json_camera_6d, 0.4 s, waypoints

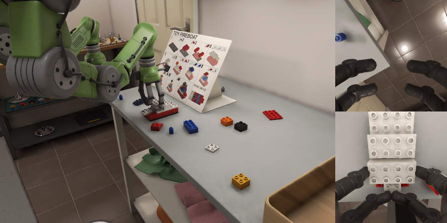R -64 -36 1006, 6 89 44, 49 36 -79, 57, tips 19 -35 147, 18 38 147, -18 7 140, -18 -7 140. L -323 -137 1225, 7 90 44, -100 4 7, 37, tips 18 26 130, 18 -26 131, -18 -26 130, -18 26 131. Base. Camera 469, -7 -90 -44
{"right": {"position": [-0.064, -0.036, 1.006], "rotation": [0.867, -0.269, 0.419, 0.494, 0.356, -0.793], "gripper": 0.057, "thumb": [0.019, -0.035, 0.147], "index": [0.018, 0.038, 0.147], "middle": [-0.018, 0.007, 0.140], "ring": [-0.018, -0.007, 0.140]}, "left": {"position": [-0.323, -0.137, 1.225], "rotation": [-0.040, 0.441, -0.897, -0.997, 0.043, 0.065], "gripper": 0.037, "thumb": [0.018, 0.026, 0.130], "index": [0.018, -0.026, 0.131], "middle": [-0.018, -0.026, 0.130], "ring": [-0.018, 0.026, 0.131]}, "base": [0.000, 0.000, 0.000]}

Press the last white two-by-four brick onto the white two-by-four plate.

{"right": {"position": [-0.062, -0.031, 1.010], "rotation": [0.867, -0.272, 0.417, 0.493, 0.358, -0.793], "gripper": 0.042, "thumb": [0.019, -0.011, 0.141], "index": [0.018, 0.002, 0.137], "middle": [-0.018, 0.004, 0.139], "ring": [-0.018, -0.004, 0.139]}, "left": {"position": [-0.323, -0.137, 1.225], "rotation": [-0.040, 0.440, -0.897, -0.997, 0.043, 0.065], "gripper": 0.036, "thumb": [0.018, 0.026, 0.130], "index": [0.018, -0.025, 0.130], "middle": [-0.018, -0.026, 0.130], "ring": [-0.018, 0.027, 0.130]}, "base": [0.000, 0.000, 0.000]}
